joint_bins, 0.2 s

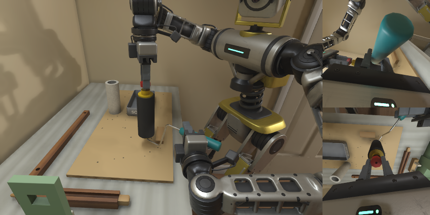R joints 109 8 -92 75 -72 96 -103, 459 11 255, 0 0 -100, 18 98 0, 29. L joints 43 53 -58 87 155 -82 -9, 376 134 141, -34 -94 0, -1 0 -100, 25. Torso joints 398. Base. Camera 622 490 448, -37 -80 -48, -92 40 4

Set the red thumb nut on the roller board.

128 128 128 127 128 129 126 0 128 128 128 128 128 128 128 1 128 128 128 128
